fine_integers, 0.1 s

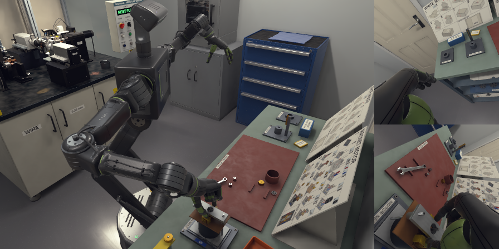R 354 -528 119, 32 -14 -94, 44 90 2, 21, tips 15 23 124, 15 72 125, 7 45 63, -10 43 56, -22 42 51. L 332 302 306, 0 0 -100, -100 0 0, 96, tips 15 12 123, 21 -106 124, 4 -106 125, -13 -107 122, -28 -104 102. Base. Camera 376 -1083 775, -13 84 -53, 99 15 -1
35378,-52779,11866,6293,27133,-910,2054,1505,2334,12425,1497,7250,12521,650,4526,6271,-1036,4317,5574,-2197,4210,5098,33242,30175,30641,22223,-22191,-32,9600,1504,1201,12308,2111,-10567,12423,402,-10621,12530,-1255,-10689,12155,-2816,-10437,10222,0,0,0

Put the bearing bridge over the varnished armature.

35405,-52777,12782,6292,27129,-903,2062,1520,2177,12430,1510,7074,12518,652,4477,6417,-1046,4232,5658,-2178,4159,5206,33248,30164,30640,22219,-22190,-36,9600,1502,1195,12310,2112,-10563,12425,402,-10616,12531,-1257,-10692,12153,-2816,-10435,10223,10,7,1
